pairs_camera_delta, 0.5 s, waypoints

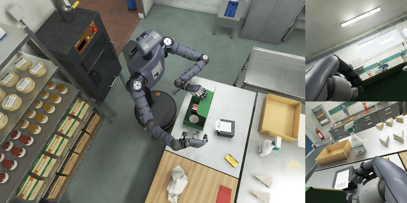R 341 225 1264, 52 -46 72, 83 45 -32, 30, tips 15 24 125, 21 69 125, 4 69 125, -12 70 122, -28 72 109. L 364 -21 1335, 70 71 7, -34 25 91, 4, tips 15 -38 124, 20 -56 125, 5 -57 126, -13 -58 123, -28 -56 110. Base. Camera 1483, -11 -44 -89

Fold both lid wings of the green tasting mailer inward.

R: position x=+0 y=+0 z=+0 rotation rx=+0.1 ry=-0.1 rz=+0.0 grip=+1 thumb thumb_x=+0 thumb_y=+0 thumb_z=+0 index index_x=+0 index_y=+1 index_z=+1 middle middle_x=+0 middle_y=-1 middle_z=+0 ring ring_x=+0 ring_y=+0 ring_z=+0 little little_x=+0 little_y=+1 little_z=+0 | L: position x=+37 y=-84 z=+8 rotation rx=+0.0 ry=-20.2 rz=+13.7 grip=+24 thumb thumb_x=+0 thumb_y=+13 thumb_z=+0 index index_x=+0 index_y=-13 index_z=+0 middle middle_x=-1 middle_y=-12 middle_z=-1 ring ring_x=+1 ring_y=-11 ring_z=-1 little little_x=+1 little_y=-16 little_z=+0 | base forward=+0 left=+0 turn_left=+0.0
